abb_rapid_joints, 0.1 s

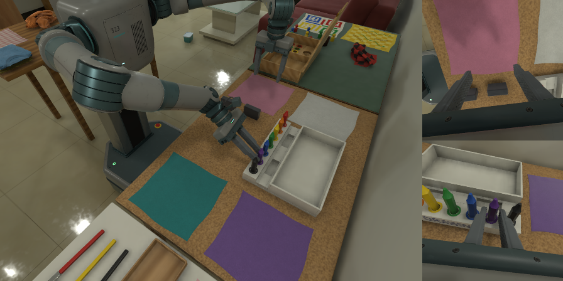R joints 105 20 -128 108 -147 61 -67, 753 -79 67, 79 5 -61, 7 -100 0, 26. L joints 99 45 -91 100 -83 94 -34, 616 261 149, 0 0 -100, 100 1 0, 89. Torso joints 573. Base. Camera 891 -577 711, -36 55 -76, 83 55 0
T_ROB_R: MoveAbsJ [105.4,20.3,-127.7,108.2,-147.1,60.8,-66.9], vmax, fine, tool0;
T_ROB_R: g_MoveTo 25.8;
T_ROB_L: MoveAbsJ [99.0,44.7,-90.5,99.9,-83.0,94.4,-33.9], vmax, fine, tool0;
T_ROB_L: g_MoveTo 88.8;
Set_torso [573.4];
Set_base [0.0,0.0,0.0];

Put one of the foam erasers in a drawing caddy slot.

T_ROB_R: MoveAbsJ [105.6,20.3,-127.7,108.5,-146.9,60.9,-66.9], vmax, fine, tool0;
T_ROB_R: g_MoveTo 32.7;
Set_base [0.0,-0.1,0.0];
